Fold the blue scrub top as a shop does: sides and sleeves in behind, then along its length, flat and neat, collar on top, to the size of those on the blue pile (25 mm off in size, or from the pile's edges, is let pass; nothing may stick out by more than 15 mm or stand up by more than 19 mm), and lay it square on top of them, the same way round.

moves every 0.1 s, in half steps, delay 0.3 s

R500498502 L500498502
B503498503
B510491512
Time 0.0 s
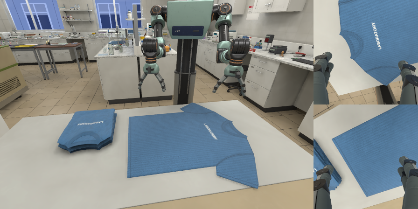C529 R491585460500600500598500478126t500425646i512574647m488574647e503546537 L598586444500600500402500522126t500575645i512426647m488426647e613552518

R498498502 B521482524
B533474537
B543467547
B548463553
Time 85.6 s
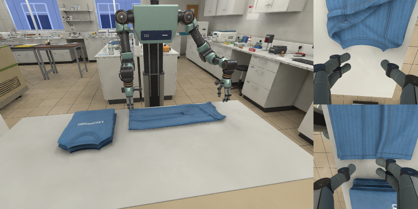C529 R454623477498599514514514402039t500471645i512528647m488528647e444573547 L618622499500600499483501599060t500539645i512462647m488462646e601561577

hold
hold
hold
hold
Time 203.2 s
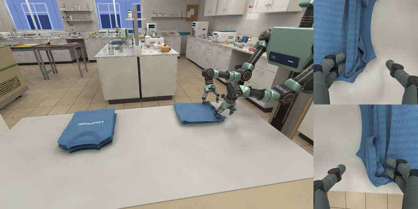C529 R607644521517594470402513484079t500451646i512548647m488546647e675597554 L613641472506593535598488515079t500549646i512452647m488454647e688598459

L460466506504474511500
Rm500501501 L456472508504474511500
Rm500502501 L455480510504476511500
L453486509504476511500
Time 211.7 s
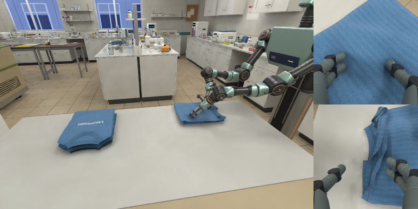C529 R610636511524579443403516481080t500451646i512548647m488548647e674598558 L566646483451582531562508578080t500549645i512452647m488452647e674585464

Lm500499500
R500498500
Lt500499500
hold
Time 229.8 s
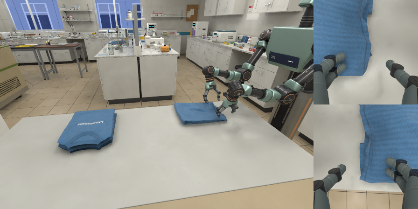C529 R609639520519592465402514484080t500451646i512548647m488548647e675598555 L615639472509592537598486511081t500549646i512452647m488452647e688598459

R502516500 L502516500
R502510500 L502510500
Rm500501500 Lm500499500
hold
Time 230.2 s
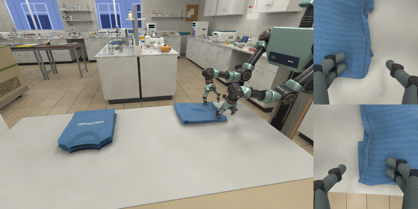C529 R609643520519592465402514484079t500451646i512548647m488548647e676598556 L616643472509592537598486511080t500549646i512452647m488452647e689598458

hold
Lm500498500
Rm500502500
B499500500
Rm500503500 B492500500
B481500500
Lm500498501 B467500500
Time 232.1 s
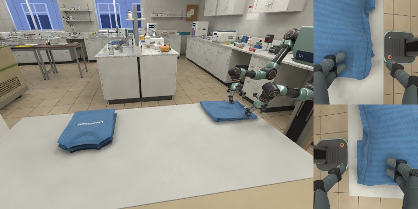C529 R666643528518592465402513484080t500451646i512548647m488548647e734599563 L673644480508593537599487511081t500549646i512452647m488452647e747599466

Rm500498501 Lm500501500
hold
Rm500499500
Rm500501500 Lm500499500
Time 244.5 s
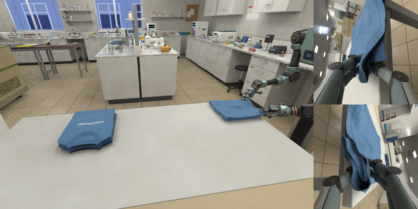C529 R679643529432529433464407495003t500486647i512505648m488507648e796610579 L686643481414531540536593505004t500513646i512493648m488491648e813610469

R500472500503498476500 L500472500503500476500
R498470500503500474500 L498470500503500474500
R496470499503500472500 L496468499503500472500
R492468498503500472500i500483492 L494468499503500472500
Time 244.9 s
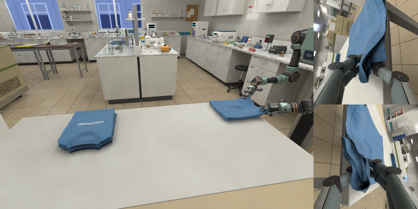C529 R678639529436538433453412494003t500486647i512505648m488507648e795610579 L685639481418540541547588506004t500513646i512493648m488492648e812610469

R492466500505500473500 L492468498504500470500
R492466498503500472500 L492468498503500472500
R492468498503500474500 L492468498503500474500
R492468498503500476500 L492466498504500478500
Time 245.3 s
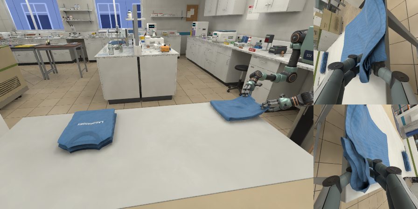C529 R677633529445552434437423492003t500486647i512505648m488507648e789611578 L684634481427554542563577508004t500514647i512493647m488492647e806611468

R492466500504500478500 L492466498504500478500
R492466500504500480500 L492468498502500478500
R488466498502500480500 L488468500502500478500
R486470497502500480500 L486468499502500480500
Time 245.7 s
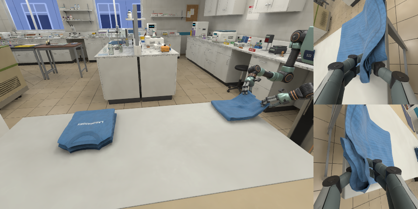C529 R675627529455562436424435490003t500486647i512504648m488507648e780610576 L682627481438565544575565510004t500514647i512493647m488492647e796610467

R484468499502498478500 L486466499504500480500
R484468499504498478500 L486468497504500480500
R484468497503500482500 L484468497502502482500
R484468497503500486500 L482468498501502486500
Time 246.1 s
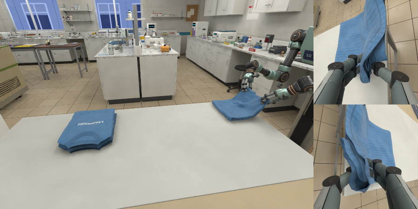C529 R673621528464569437416447489003t500485647i512504648m488507648e769609575 L680621480448573545584553511004t500514647i512493647m488492647e785609466

R486468497500500488500 L484468499502500488500
R486468499500500488500 L486468499502500488500
R484468499502500488500 L486468497502500488500
R484470499502500490500 L484470497502500490500
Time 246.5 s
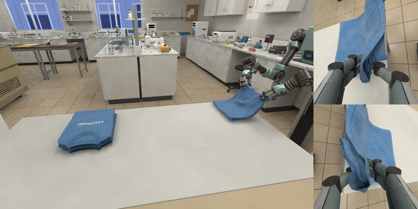C529 R669615528473574439410458488003t500485647i512504648m488507647e758605574 L676616480457578546590543511004t500514647i512494647m488492647e773605464

R486472497502500490500 L486472497500500490500
R490476498500500492500 L490476498500500492500
R492478498499500494500 L492480500502500492500
R494482501501500494500 L494482501501500494500
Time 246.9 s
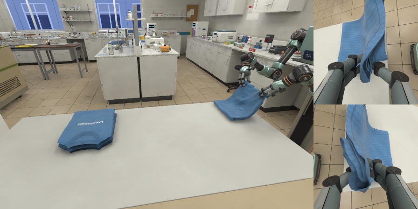C529 R666610528479577439407464487003t500485647i512504648m488507647e749601573 L673610479463580547593536512004t500514647i512494647m488492647e765601462

R496488501 L494486499501500496500
R498492500500500498500 L498490500
R500494500
hold
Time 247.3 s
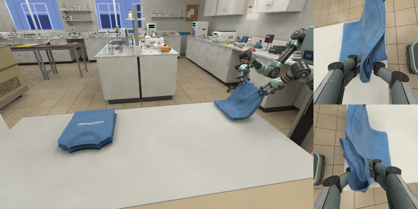C529 R664606527483578440406470487003t500485647i512504648m488507647e744598572 L671606479468582548594530512004t500514647i512494647m488492647e759598461

hold
L502498500
hold
hold
hold
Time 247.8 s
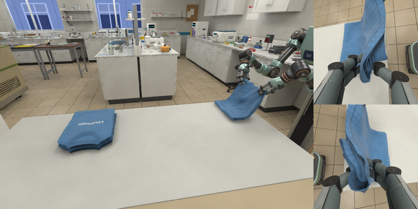C529 R663605527483578440405470487003t500485647i512504648m488507647e743597572 L671606479468582548595530512004t500514647i512494647m488492647e758597461

hold
R502496500 L502496500
R502488500e496488499 L502488500e496488499
R502476500e496476499 L502476500e498476500
R504464501e498464500 L504464501e498464500
R504454501e496456499 L504454501e498456500
R504448501e494452499 L504448501e494452499
R502444500e492450498 L502444500e492450498
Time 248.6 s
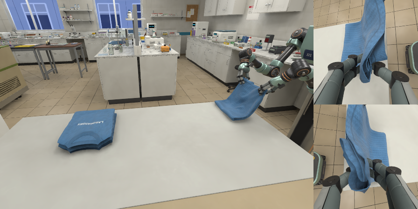C529 R663603527483578440405470487003t500485647i512504648m488507647e743595572 L670604479468582548595530512004t500514647i512494647m488492647e758595461

R502448500500500498500e492452498 L502448500e494452499
R502452500e494454499 L502452500e496454499
R502456500e498456500 L502456500e498456500
R502456500e500456500 L502456500e498456500
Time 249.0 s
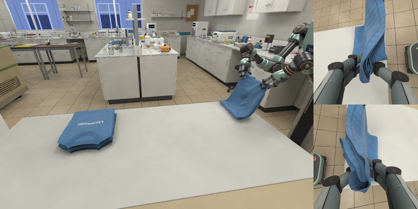C529 R664593527483578440405470487003t500485647i512504648m488507647e742586572 L671593479468582548595530512004t500514647i512494647m488492647e757586461

R502452500e498454500 L502452500e496452499
R504456501e500456500 L504456501e498454500
R504456501e500456500 L504456501e498454500
R502454500e498454500 L502454500e498454500
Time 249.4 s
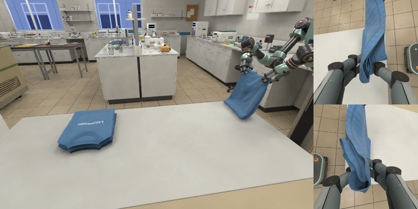C529 R663584527484578440405471487003t500485647i512504648m488507647e742577572 L670584479468582548595530512004t500514647i512494647m488492647e757577461

R502452500e498454500 L502452500e496452499
R502454500e498454500 L502452500e496452499
R502454500e498454500 L504454501e498454500
R502454500e498454500 L504454501e498454500
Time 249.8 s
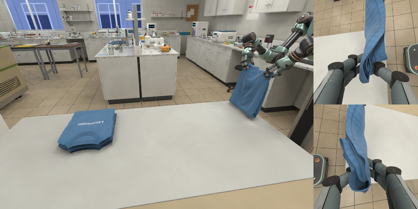C529 R664575527484578440405471487003t500485647i512504648m488507647e742568572 L670575479468582548595530512004t500514647i512494647m488492647e757568461

R504454501e498454500 L504456499e498454500
R504452501e498454500 L502452498e496452499
R504454501e498454500 L502454500e496454499
R502456500e498456500 L502456500e498454500
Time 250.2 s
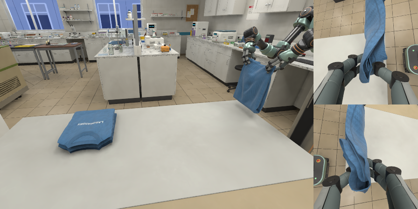C529 R663566527484578440405471487003t500485647i512504648m488507647e742559572 L671566479468582548595530512004t500514647i512494647m488493647e757559461

R502464500e502456500 L502464500e500456500
R502476500e502468500 L504476501e502468500
L504488501
hold
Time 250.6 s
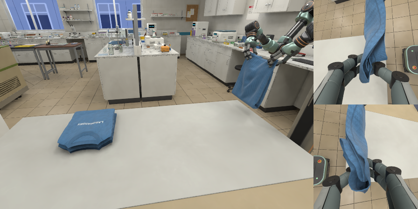C529 R663557527484578440405471487003t500485647i512504648m488507647e742550572 L670557479468582548595530512004t500514647i512494647m488492647e757550461

hold
hold
hold
hold
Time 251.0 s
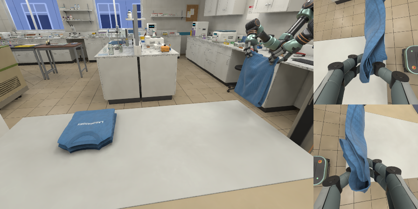C529 R664555527484578440405471487003t500485647i512504648m488507647e743546572 L671555479468582548595530512004t500514647i512494647m488493647e758546461

hold
hold
hold
hold
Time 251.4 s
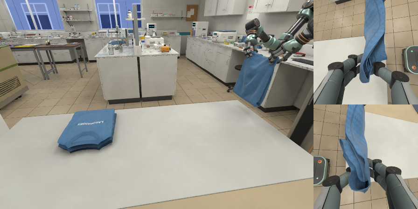C529 R663554527484578440405471487003t500485647i512504648m488507647e743546572 L670554479468582548595530512004t500514647i512494647m488493647e758546461

hold
hold
hold
hold
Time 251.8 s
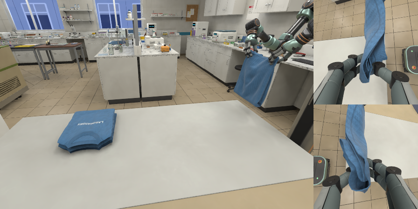C529 R663554527484578440405471487003t500485647i512504648m488507647e743546572 L670554479468582548595530512004t500514647i512494647m488493647e758546461

hold
hold
hold
hold
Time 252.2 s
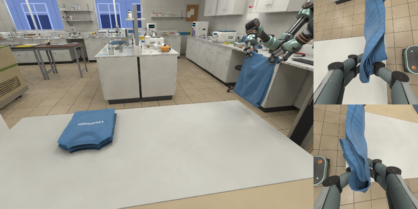C529 R663554527484578440405471487003t500485647i512504648m488507647e743546572 L670554479468582548595530512004t500514647i512494647m488493647e758546461

hold
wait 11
R510498502500500502500 L508498502
R517498505 L516498501
R527498507500500502500 L528498503500500502500
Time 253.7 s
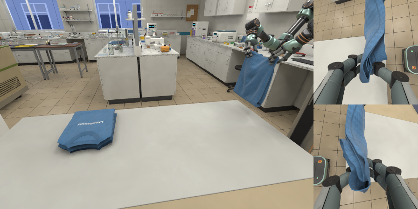C529 R663554527484578440405471487003t500485647i512504648m488507647e743546572 L670554479468582548595530512004t500514647i512494647m488493647e758546461

R535498511499500504500 L538496505499500504500
R543498510499500504500 L543498508499500504500
R545498511499500504500 L546496507499500504500
R545498511499500504500 L544498507499500504500
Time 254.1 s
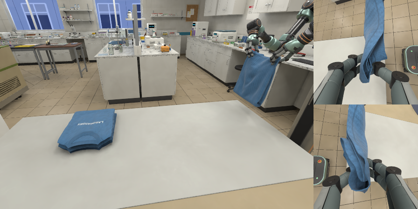C529 R667554528483578440406469487003t500485647i512504648m488507647e745548573 L674555480467582547594531512004t500514647i512494647m488493647e760547461

R542498512499500504500 L544500507499500504500
R542498512499500504500 L542500506499500504500
R542498512499500504500 L544498507499500504500
R543500510499498504500 L544498507499500504500
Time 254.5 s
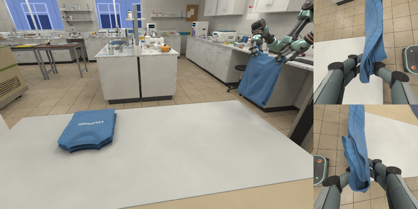C529 R674554530480577439407466488003t500485647i512504648m488507647e753552574 L681554481465581547593533512004t500514647i512494647m488492647e767551463

R539500510499498504500 L540498506
R531500508499500504500 L530498504502500502500
R519498506 L520498502
R510498502 L512500500
